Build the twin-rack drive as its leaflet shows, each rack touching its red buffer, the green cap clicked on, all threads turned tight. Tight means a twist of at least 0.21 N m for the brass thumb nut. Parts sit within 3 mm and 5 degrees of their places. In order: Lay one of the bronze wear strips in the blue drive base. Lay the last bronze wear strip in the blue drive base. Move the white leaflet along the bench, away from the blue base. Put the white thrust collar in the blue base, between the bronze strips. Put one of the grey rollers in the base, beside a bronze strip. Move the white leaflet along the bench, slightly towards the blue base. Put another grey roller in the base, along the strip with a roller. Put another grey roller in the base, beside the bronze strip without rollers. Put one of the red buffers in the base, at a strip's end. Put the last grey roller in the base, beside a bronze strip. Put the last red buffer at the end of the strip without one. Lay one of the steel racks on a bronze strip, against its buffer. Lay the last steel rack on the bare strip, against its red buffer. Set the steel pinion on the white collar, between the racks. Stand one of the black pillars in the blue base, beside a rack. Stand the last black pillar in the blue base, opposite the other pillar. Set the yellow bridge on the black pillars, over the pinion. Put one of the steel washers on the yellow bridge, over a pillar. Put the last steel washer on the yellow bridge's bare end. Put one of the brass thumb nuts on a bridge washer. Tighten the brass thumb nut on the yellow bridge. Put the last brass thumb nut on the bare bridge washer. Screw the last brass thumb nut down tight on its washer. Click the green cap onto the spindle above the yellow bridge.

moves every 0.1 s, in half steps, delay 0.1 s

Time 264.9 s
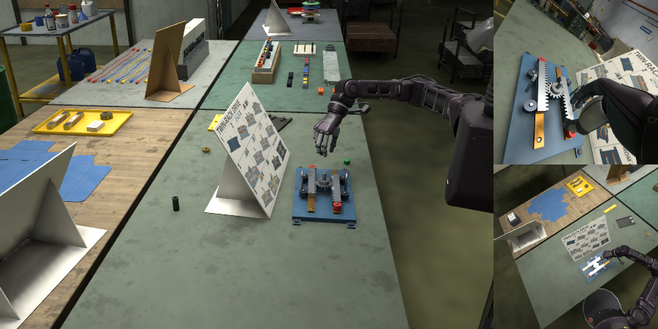C527 R559657579494600492423491437030t513518604i520561605m505561605r492534556l482533550e642623610

R534500631498568509500
R535498630498566509500
R533498626501564508500
R530500613501558508500
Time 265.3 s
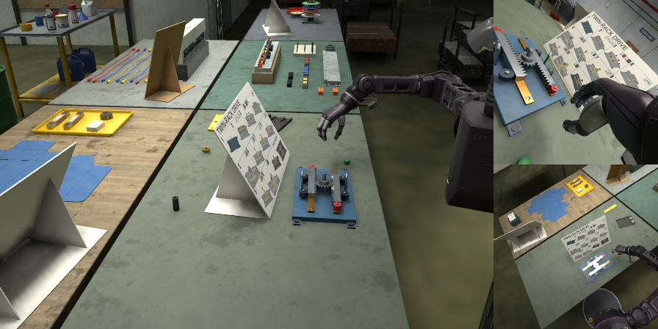C527 R565656605486599495404485478032t512517604i520561605m505562605r492534556l482533550e660620609

R526500597502550507500
R520500569502538504500
R511500544502524501500
R505500522502514501500
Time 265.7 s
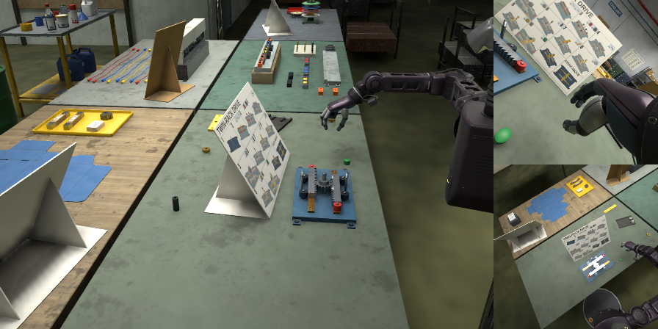C527 R569656620482598500402482504032t512517604i520561605m505562605r492534556l482533550e665618608

R501498508
hold
hold
R500500497
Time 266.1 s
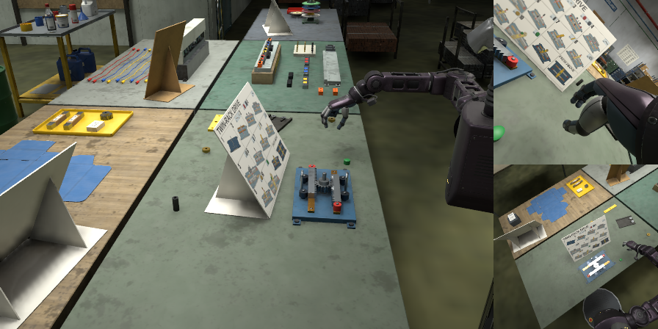C527 R570656622481598501402481508032t512517604i520561605m505562605r492534556l482533550e666618608

hold
hold
hold
R497500498
